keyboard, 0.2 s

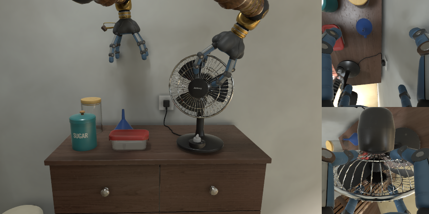R 193 83 947, -48 83 30, 28 46 -84, 113, tips 0 -67 178, 63 -5 178, -4 66 178, -63 7 178. L -157 21 1211, 9 99 9, -70 0 71, 195, tips 0 110 179, 110 0 179, 0 -110 179, -110 0 179. Camera 413, 0 23 97, 100 -1 0

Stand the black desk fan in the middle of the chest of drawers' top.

R> d1 r12 s1 x16 index -2 -3 -1 middle -4 1 1 ring -1 5 0 L> a1
